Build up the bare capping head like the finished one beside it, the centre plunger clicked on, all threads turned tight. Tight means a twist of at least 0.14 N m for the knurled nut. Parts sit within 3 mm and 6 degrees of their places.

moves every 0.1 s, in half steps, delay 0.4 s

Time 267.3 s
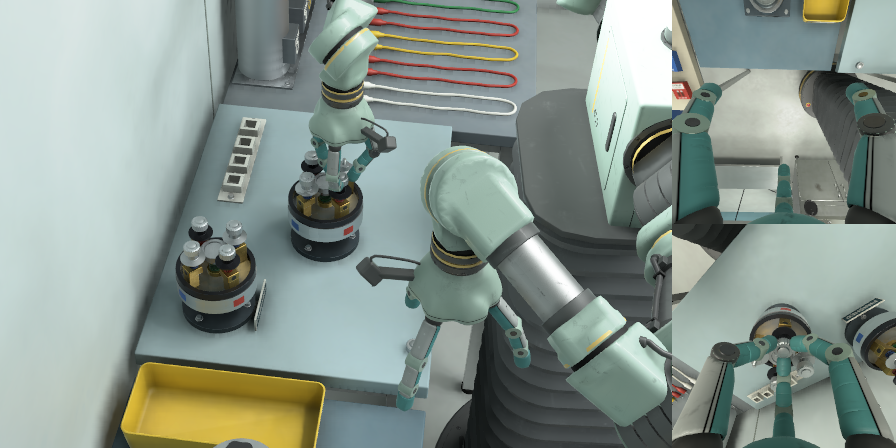C544 R505773561500600500404500473018t500483646i514508646m485508646e528692624 L535731443500600500459500591142t500582647i571459647m429459647e584702403

R504502501
R504502501500510500500
R501500503500528500500
R501500503500568500500
R501500503500608500500
R503500503500636500500
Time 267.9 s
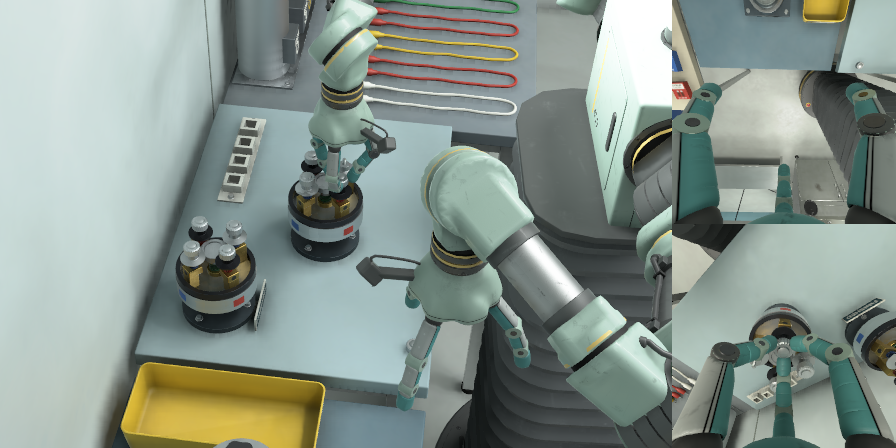C544 R505774561500600500404500473018t500483646i514508646m485508646e528692624 L535731443500600500459500591142t500582647i571459647m429459647e584702403

R503500503500650500500
R503500503500654500500
R503500503500654500500
R503500503500654500500
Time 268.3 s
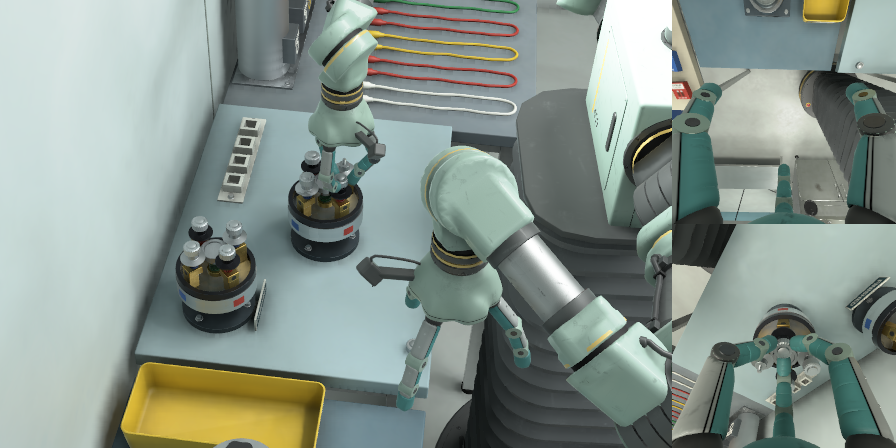C544 R505774561500600500400500502018t500483646i514508646m485508646e528693624 L535731443500600500459500591142t500582647i571459647m429459647e584702403

R503500503500654500500
R503500503500654500500
R503500503500654500500
R505500504500656500500
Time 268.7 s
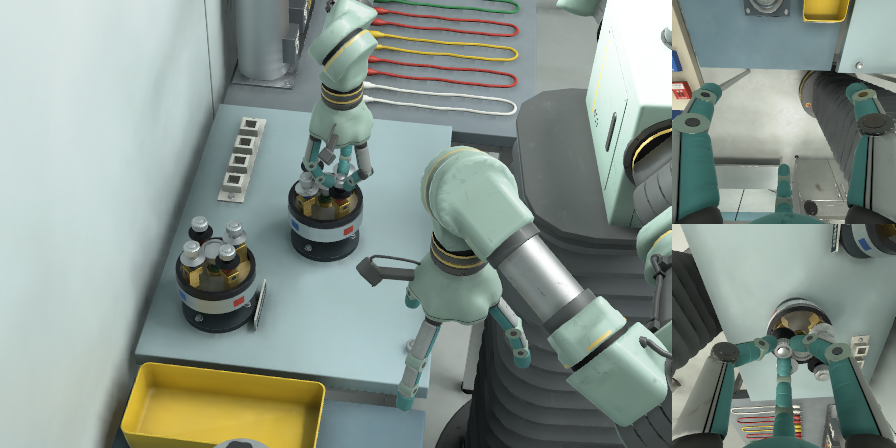C544 R505774561500600500434500575018t500483646i514508646m485508646e528696625 L535731443500600500459500591142t500582647i571459647m429459647e584702403

R506500502500656500500
R504500501500656500500e495538503
R504500501501654498500
R504500501501654498500
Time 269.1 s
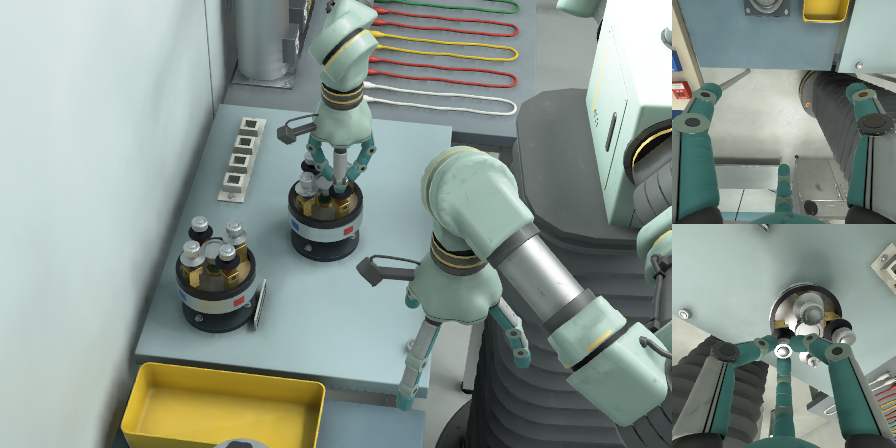C544 R505774561500600500503500600018t500483646i514508646m485508646e527699627 L535731443500600500459500591142t500582647i571459647m429459647e584702403

R504500501501654498500
R504500501500654500500
R504500501500656500500
R504500501500656500500
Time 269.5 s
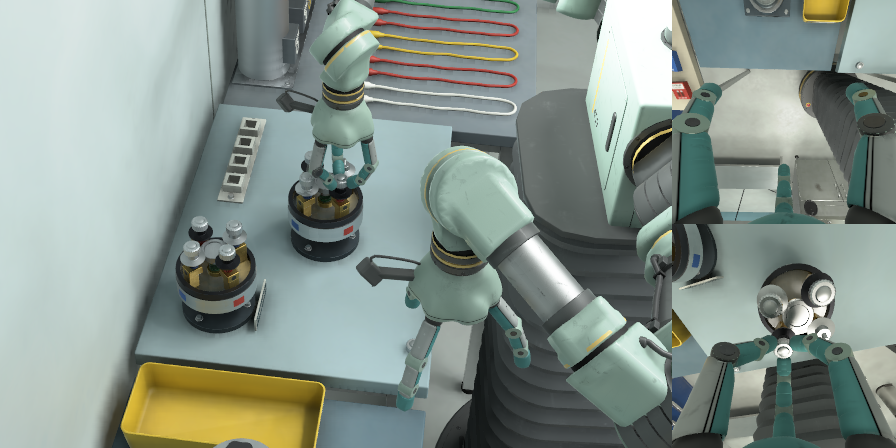C544 R506774561500600500578500563018t500483646i514508646m485508646e527704628 L535731443500600500459500591142t500582647i571459647m429459647e584702403

R504500501500656500500
R502500501500654500500
R502500501501654498500t500513494m513489493
R502500501501654498500
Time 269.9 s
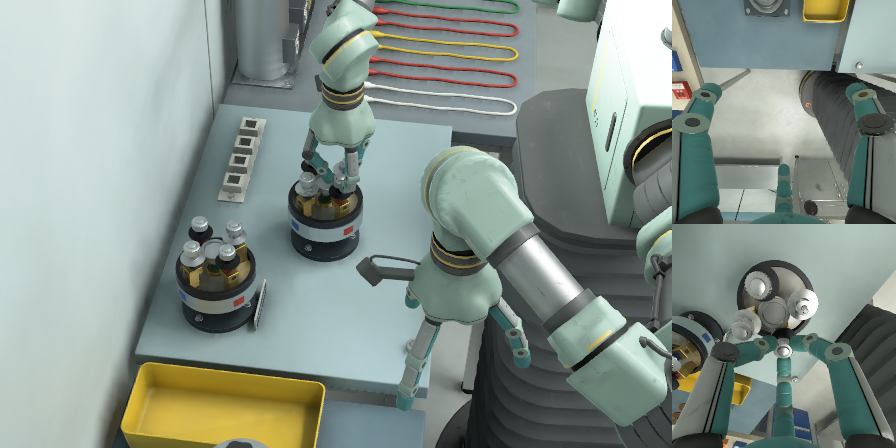C544 R506774561500600500596500472018t500483646i514508646m485508646e527710628 L535731443500600500459500591142t500582647i571459647m429459647e584702403

R502500501501646498500
R502500501500608500500
hold
hold
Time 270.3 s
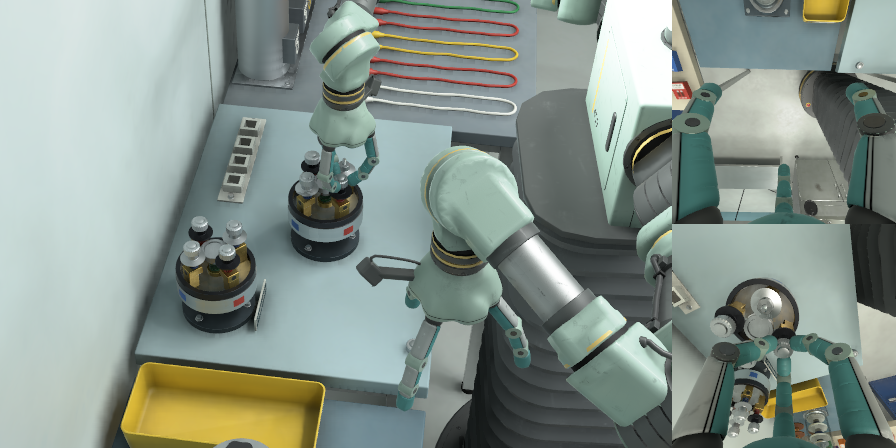C544 R506774561500600500541500409018t500483646i514508646m485508646e526716628 L535731443500600500459500591142t500582647i571459647m429459647e584702403

hold
hold
hold
Rt500507497i493496496m507495496
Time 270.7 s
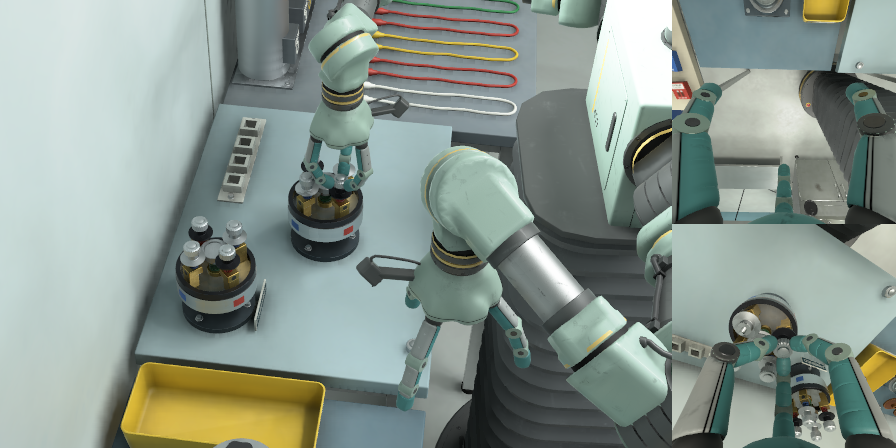C544 R505774561500600500476500403018t500483646i514508646m485508646e526720628 L535731443500600500459500591142t500582647i571459647m429459647e584702403

R504500501500490500500t500501500i499500500m501500500
R504500501500452500500t500498500i501501500m499501500
R504500501500408500500t500497500i502501500m498501500
R501500503500372500500t500497500i503501500m498501500
R501498503500358500500
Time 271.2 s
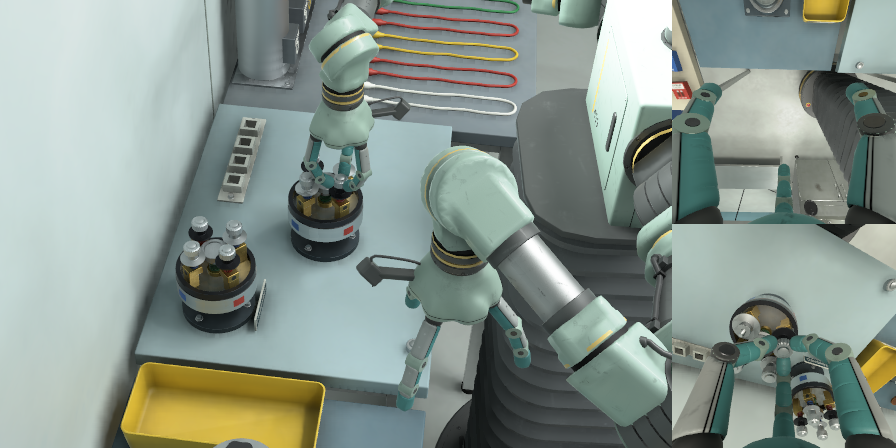C544 R505774561500600500474500404018t500482646i514508646m485508646e526721628 L535731443500600500459500591142t500582647i571459647m429459647e584702403

R501498503500354500500i502501500m498501500
R501498503500354500500i502501500
R503498503500354500500t500499500m499501500
R504498501500354500500
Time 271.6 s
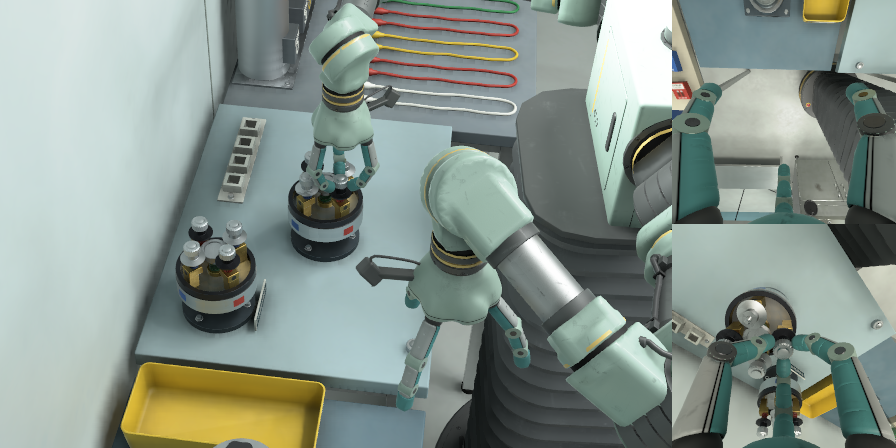C544 R506774561500600500521500402024t500479646i517510646m482510647e526718628 L535731443500600500459500591142t500582647i571459647m429459647e584702403

R504496501498354499500
R502498501498354499500
R501496503498354499500
R501498503499354502500
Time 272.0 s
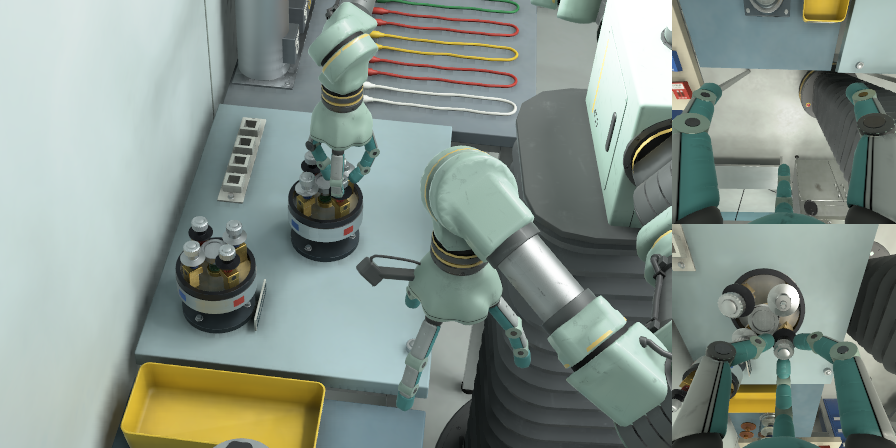C544 R505774561500600500586500448028t500478646i519511646m481511647e526712628 L535731443500600500459500591142t500582647i571459647m429459647e584702403

R501496503499354502500
R504498501499354502500
R504498501500354500500
R504498501500354500500
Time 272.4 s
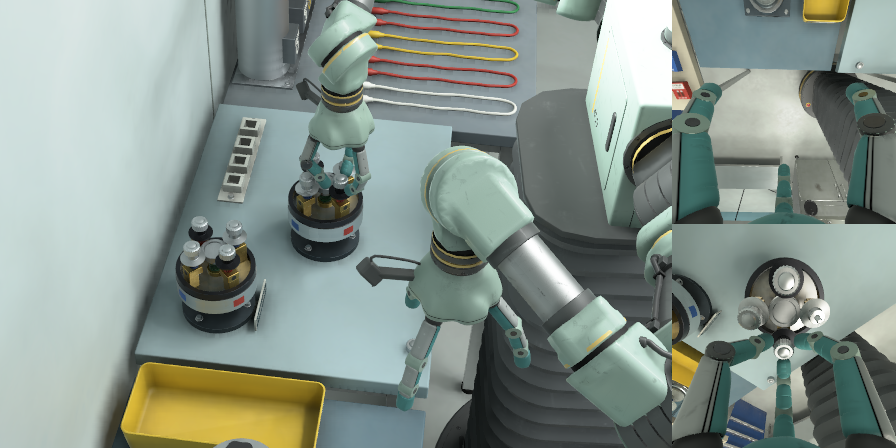C544 R505774561501600500596499527028t500478646i519511646m481511647e527706627 L535731443500600500459500591142t500582647i571459647m429459647e584702403

R501498503500354500500
R501498503498354499500
R501498503498352499500
R503498503500352500500
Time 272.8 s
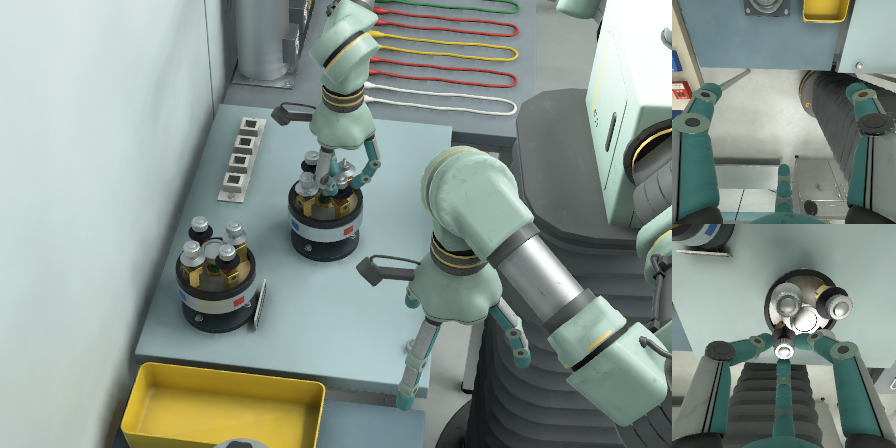C544 R506774561500600500547500588028t500478646i519511646m481511647e527702626 L535731443500600500459500591142t500582647i571459647m429459647e584702403

R501498503500352500500
R503498503500354500500
R502498501500354500500
R504498501500354500500
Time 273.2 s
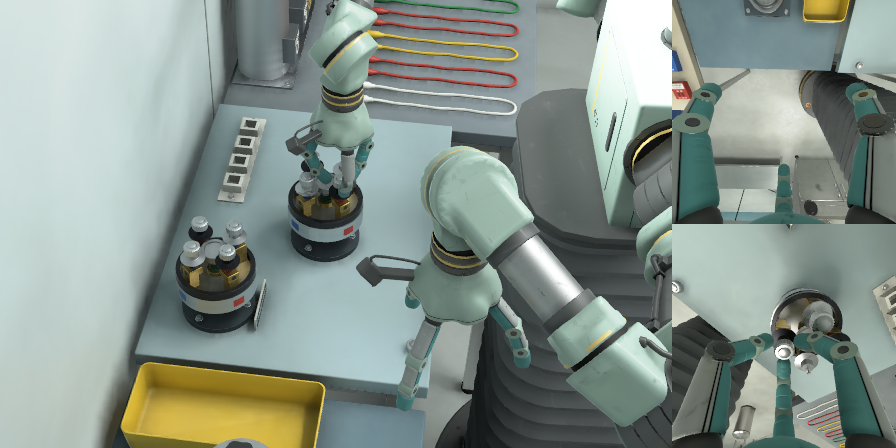C544 R505775561500600500468500595028t500478646i519511646m481511647e527698626 L535731443500600500459500591142t500582647i571459647m429459647e584702403

R502496501498354499500
R503498503498362499500
R501498503500400500500
R501498503500442500500
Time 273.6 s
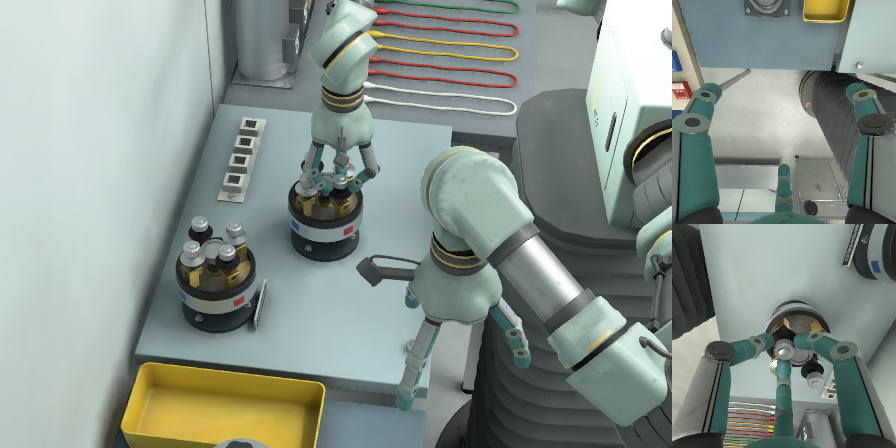C544 R505775561500600500409500541028t500478646i519511646m481511647e528695624 L535731443500600500459500591142t500582647i571459647m429459647e584702403

hold
hold
hold
hold
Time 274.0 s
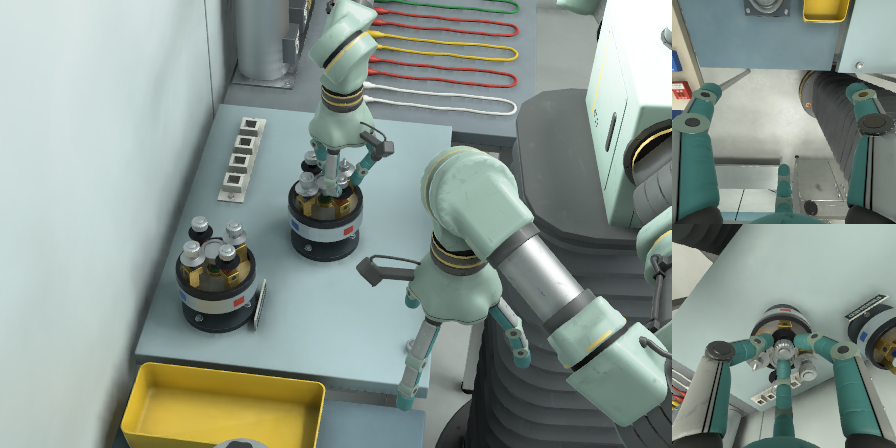C544 R505775561500600500404500473028t500478646i519511646m481511647e528692624 L535731443500600500459500591142t500582647i571459647m429459647e584702403

Rt500505500i497498501m505497500
R504498501499502502500
R504498501499506502500t500505500i496498500m505497500
R504498501500516500500i495497500
R503496503500554500500t500501500i498499499m502499499
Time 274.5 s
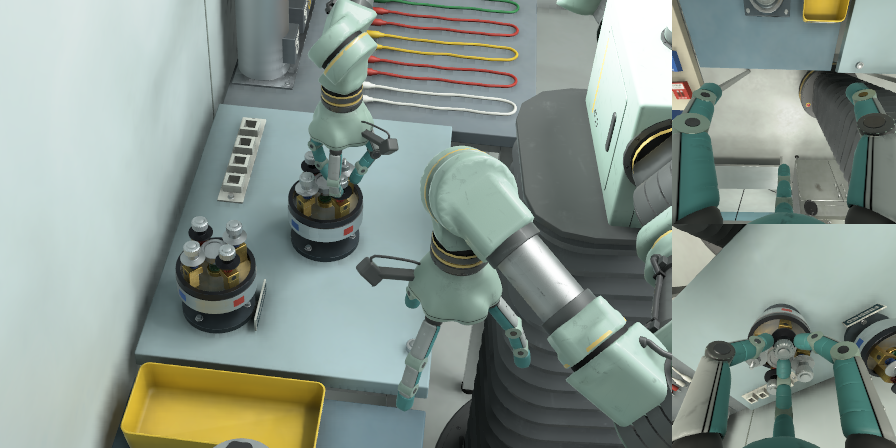C544 R505775561501600500405501467028t500478646i519511646m481511647e528692623 L535731443500600500459500591142t500582647i571459647m429459647e584702403

R503498503500596500500t500505498i493496497m508495496
R501498503500630500500t500509495i488494493m513492492
R502498501500644500500t500510495
R502498501500650500500i488494494
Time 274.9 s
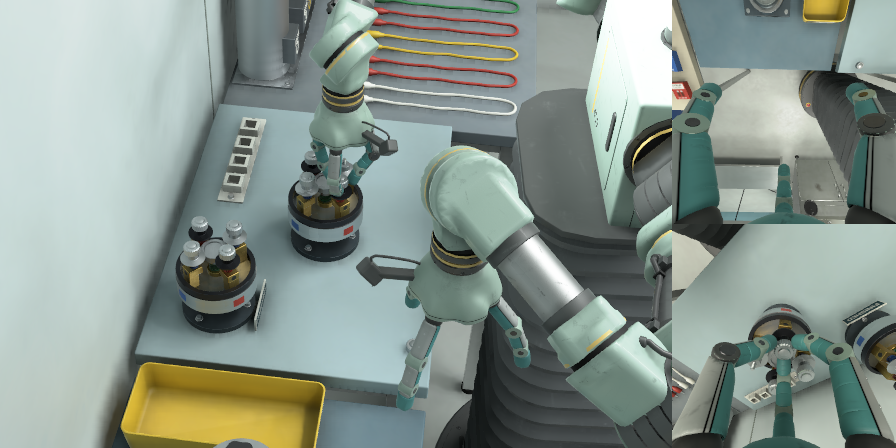C544 R505775561500600500404500472021t500482647i516509648m484509648e528692623 L535731443500600500459500591142t500582647i571459647m429459647e584702403

R504496501500652500500i487494494m512491494
R503496503500652500500t500511495i485494492m514490492e496528507
R503496503500652500500t500512494i484493491m515489491
R504498501500650500500i483492491m516489490
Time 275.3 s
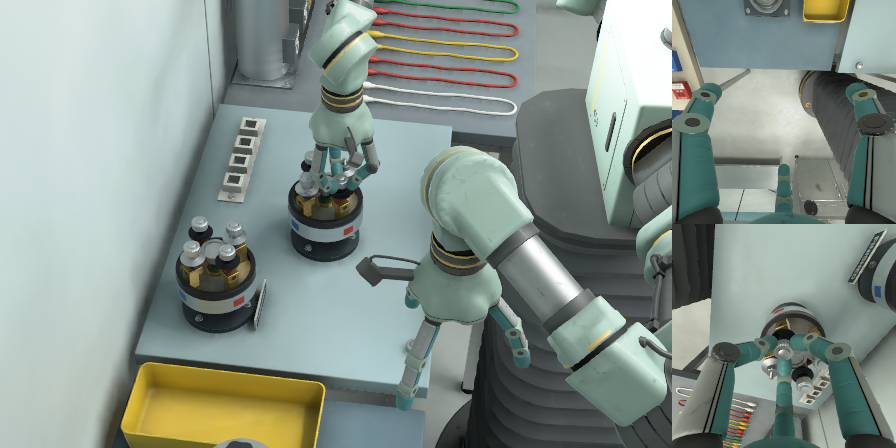C544 R505775561500600500408500539018t500483646i515508646m486509646e528694624 L535731443500600500459500591142t500582647i571459647m429459647e584702403

R504496501500652500500
R504496501502650501500m516489490
R503496503502652501500
R501496503502652501500
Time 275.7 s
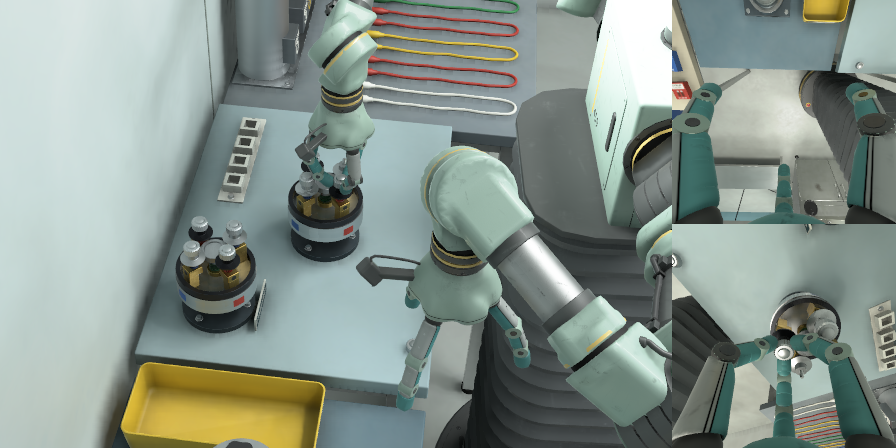C544 R505775561501600500468500595018t500483646i515508646m485509647e527698625 L535731443500600500459500591142t500582647i571459647m429459647e584702403

R501496503500652500500
R502496501499652502500
R504498501500652500500
R504498501500650500500
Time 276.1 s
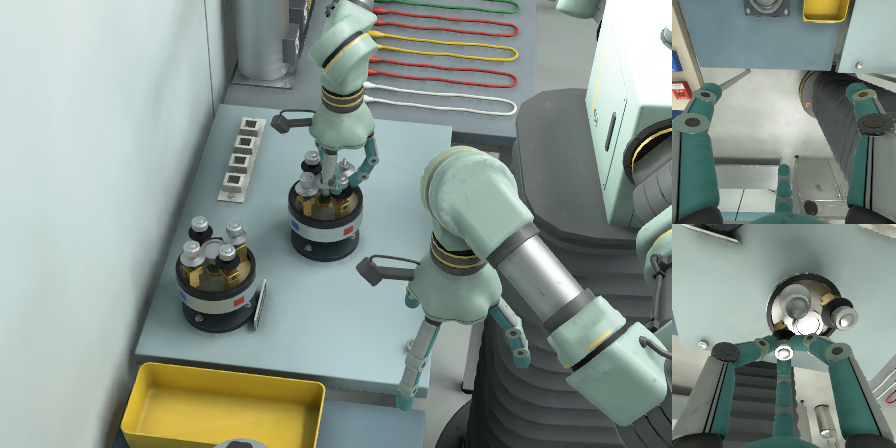C544 R506775561501600500549499587018t500483646i515508646m485509646e527701626 L535731443500600500459500591142t500582647i571459647m429459647e584702403

R504498501500650500500
R502496501500650500500
R504496501502652501500i483493491m515488490
R501496503500652500500
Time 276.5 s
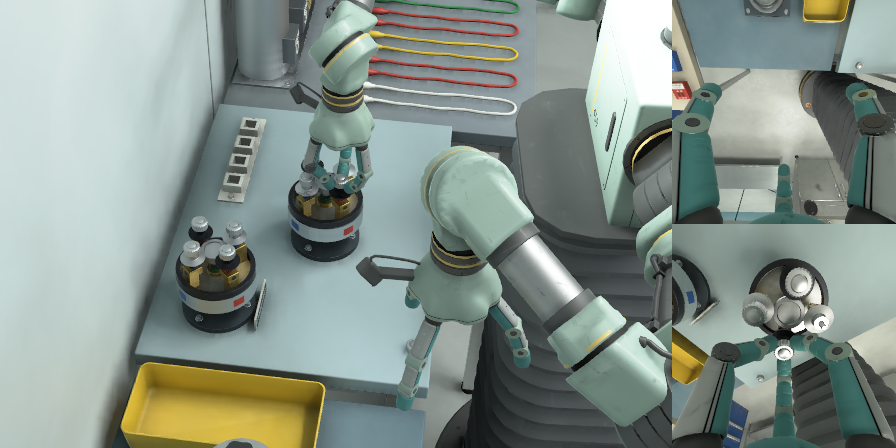C544 R505775561500600500598500522018t500483646i515508646m485509646e527706628 L535731443500600500459500591142t500582647i571459647m429459647e584702403

R501498503500652500500
R501498503500652500500e499544497
R504498501500652500500
R504496501500652500500
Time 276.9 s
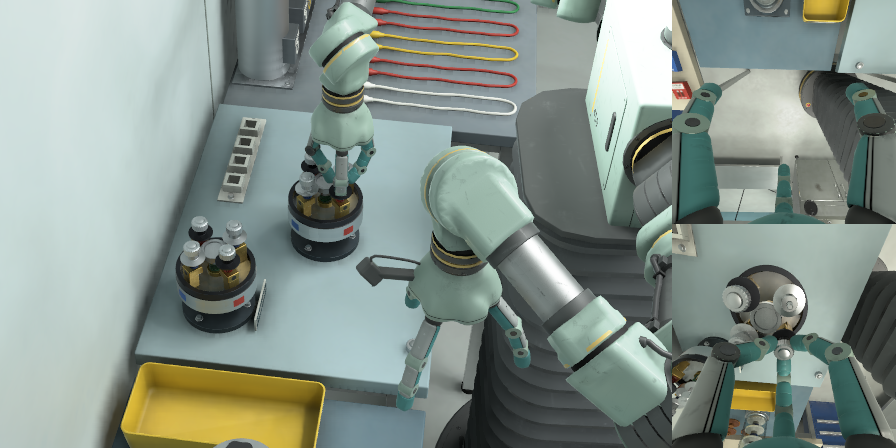C544 R506775561500600500587500451018t500483646i515508646m485508646e526711628 L535731443500600500459500591142t500582647i571459647m429459647e584702403

R504496501500644500500
R504496501500604500500
R502496501500558500500t500511495i487494493m514491492
Rt500509496i489495495m512492494
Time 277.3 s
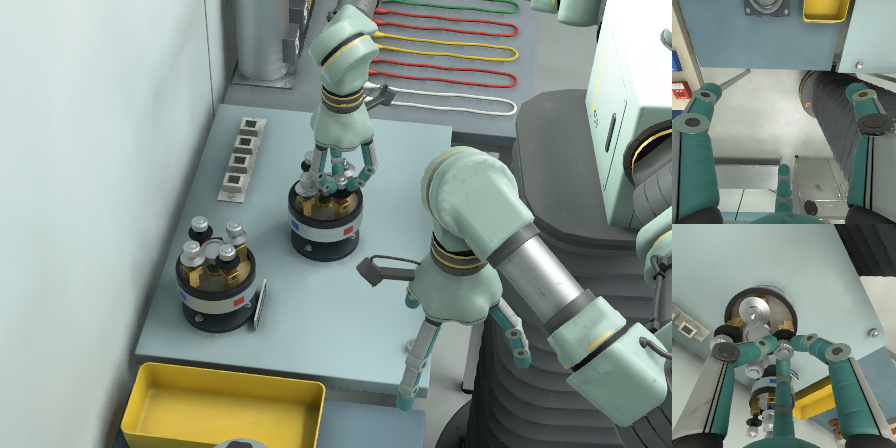C544 R505775561500600500521500402018t500483646i514508646m485508646e526717628 L535731443500600500459500591142t500582647i571459647m429459647e584702403

hold
hold
R503498503
Rt500504498i494497497m506496497
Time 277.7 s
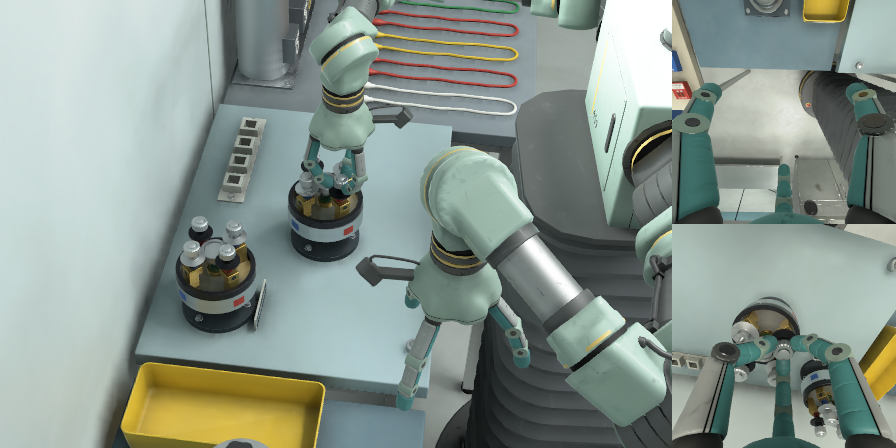C544 R506775561500600500456500410018t500483646i514508646m485508647e526722628 L535731443501600500459500591142t500582647i571459647m429459647e584702403

R503498503500498500500t500499500i499500500m501500500
R503496503500474500500t500499500i501501500m499501500
R503496503500428500500t500498500i502502500m498501500
R501498503500386500500t500497500i503502500m497502500
R502498501500360500500
R501498503500352500500t500499500
R501496503500350500500t500499500i502500500
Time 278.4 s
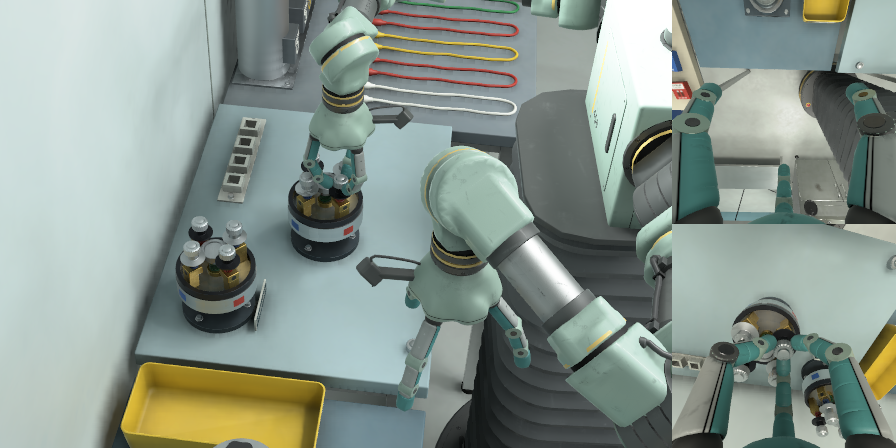C544 R506775561500600500458500409021t500481646i515509647m483509647e526722628 L535731443500600500459500591142t500582647i571459647m429459647e584702403

R501496503498348499500m500501499
R503496503498348499500
R504496501498348499500
R504496501500350500500
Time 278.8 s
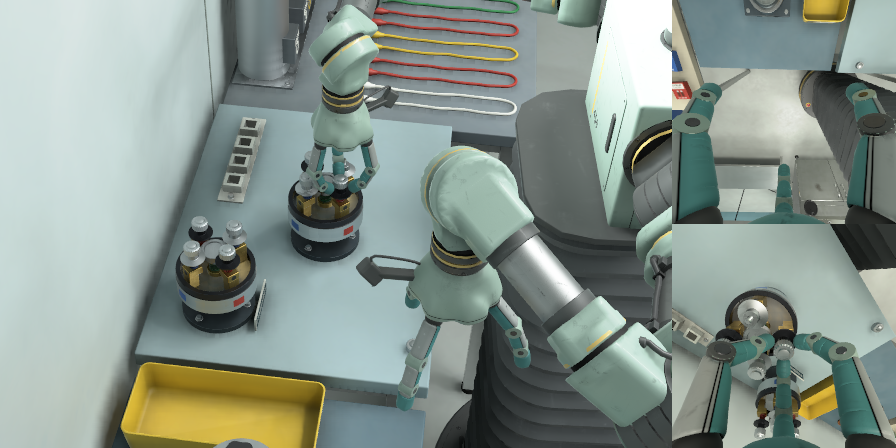C544 R505775561500600500514500401027t500479646i518511647m481510647e526717628 L535731443500600500459500591142t500582647i571459647m429459647e583702403

R504498501500350500500
R501498503499350502500
R501496503499348502500
R501496503498348499500
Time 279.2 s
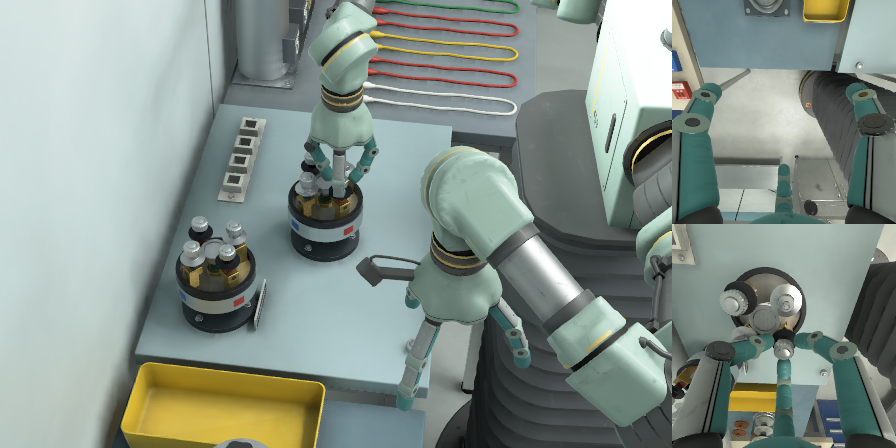C544 R505775561500600500589500454028t500478646i519511647m481511646e527710628 L535731443500600500459500591142t500582647i571459647m429459647e583702403

R504496501500348500500
R504498501500348500500
R502496501500350500500
R501496503500350500500
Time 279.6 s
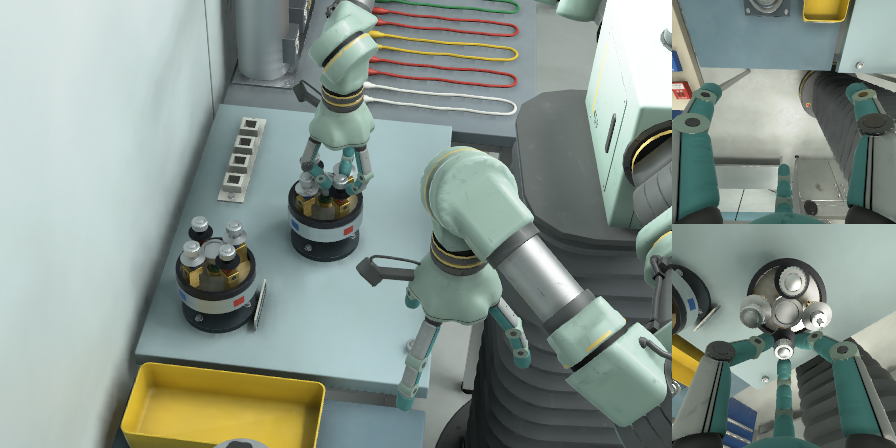C544 R505775561500600500594500535028t500478646i519511647m481511646e527705627 L535731443500600500459500591142t500582647i571459647m429459647e583702403

R501496503498350499500
R503498503498348499500
R503498503498348499500
R501496503499348502500
